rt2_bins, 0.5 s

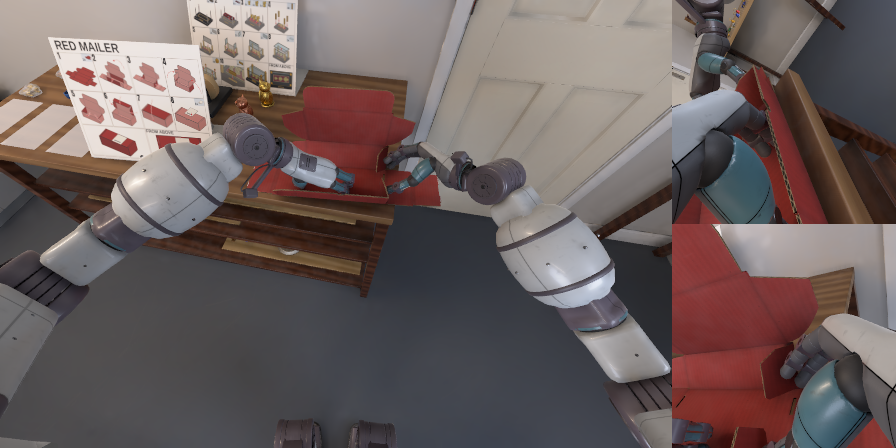R 712 -132 826, 6 78 -63, 100 -8 0, 78, tips 20 9 153, 30 108 154, 6 108 154. L 682 51 800, 40 -8 -91, 10 99 -4, 102, tips 15 2 153, 28 -122 155, 6 -119 154. Base. Camera 212 1 1346, 54 2 -84, 3 -100 0

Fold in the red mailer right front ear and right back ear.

0 128 148 127 114 128 128 84 128 128 128 128 129 128 128 129 128 128 128 128 128 128 128 35 128 128 128 128 128 128 128 128 128 128 128 128
